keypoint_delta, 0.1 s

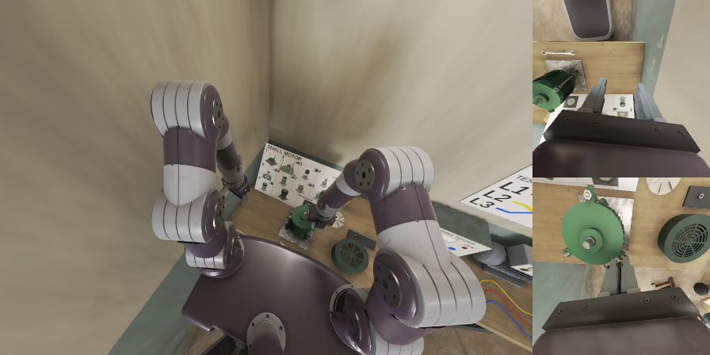R 206 728 259, 0 100 0, 97 0 -24, 9. L -112 651 345, 0 100 0, -78 0 62, 50. Base. Camera 949, 0 83 56, 100 0 0

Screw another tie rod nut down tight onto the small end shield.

R500503499508499498492499502 L500500500 B500500500
